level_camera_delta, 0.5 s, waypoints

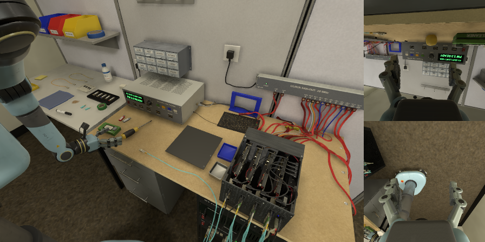R -120 462 -363, -5 100 3, -51 0 -86, 104. L -375 603 621, 65 29 70, -73 0 68, 104. Camera 1419, -4 65 76, 100 6 0

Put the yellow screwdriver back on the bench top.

done
